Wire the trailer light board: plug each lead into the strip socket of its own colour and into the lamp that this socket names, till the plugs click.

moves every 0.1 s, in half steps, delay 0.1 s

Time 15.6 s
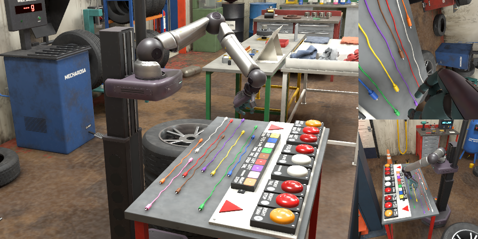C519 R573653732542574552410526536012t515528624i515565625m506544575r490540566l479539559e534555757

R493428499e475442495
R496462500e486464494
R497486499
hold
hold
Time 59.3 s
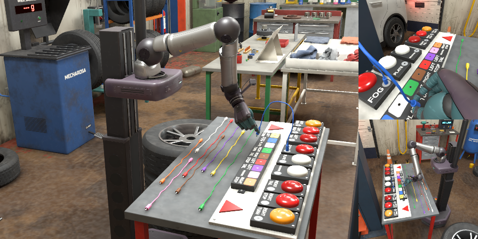C519 R581666696563577487475503403000t509536624i516557626m507545563r490543556l478542551e545561678

R527518540512520458500t504513496
R522520525509516464500
R515518512507512474500
R507514505
hold
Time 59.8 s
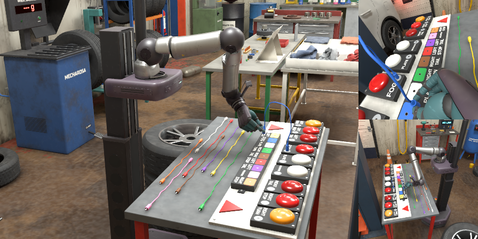C519 R587670702578560482466517407000t509536624i516557626m507545563r490543556l478542551e549570683

hold
R497498499499500498500
hold
hold
hold
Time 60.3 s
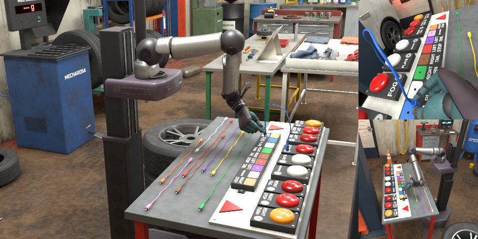C519 R587670703579558482466518408000t509536624i516557626m507545563r490543556l478542551e549570684

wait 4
Rt504512497i502489496
Rt504510497i502490497
hold
Rt503509497i501491497
Rt503508498i501491497m500500501r500500501
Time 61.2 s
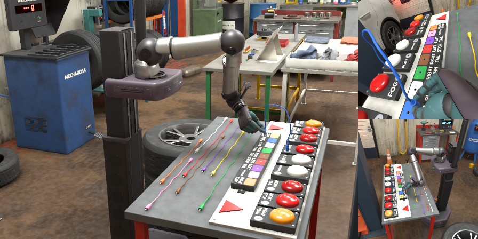C519 R587670703579558482466518408000t510536624i516557626m507545563r490543556l478542551e549570684

Rl501499501
Rr500499501
Ri501492498m500500501r500499501
Rt503508498l500500501
Rt503512497i502488496
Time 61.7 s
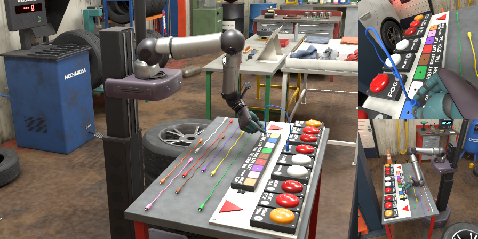C519 R587670703579558482466518408001t511536624i516558626m507545564r490542557l479541552e549570684

Rt503513496i502486495r500501499l500500499
Rm500500499
hold
Rt503513496l500501499
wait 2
R505500497
R513504498
